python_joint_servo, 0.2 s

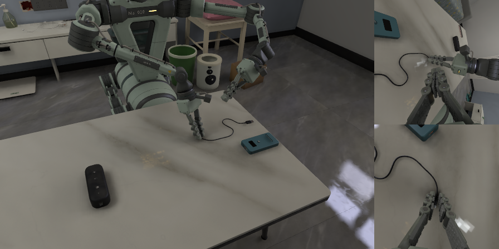R joints 96 14 -115 84 82 -51 45, 642 48 21, 32 19 -93, 51 -86 0, 10. L joints 80 64 -88 94 136 -49 14, 603 177 138, 23 -80 -56, 0 -57 82, 0. Torso joints 68. Camera 1332 -316 688, -71 32 -62, 40 92 2
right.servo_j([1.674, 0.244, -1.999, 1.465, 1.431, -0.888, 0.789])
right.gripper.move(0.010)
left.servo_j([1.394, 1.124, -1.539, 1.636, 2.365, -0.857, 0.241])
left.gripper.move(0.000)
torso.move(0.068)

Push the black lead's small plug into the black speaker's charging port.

right.servo_j([1.670, 0.243, -2.000, 1.464, 1.430, -0.886, 0.790])
right.gripper.move(0.000)
left.servo_j([1.395, 1.124, -1.540, 1.635, 2.364, -0.858, 0.243])
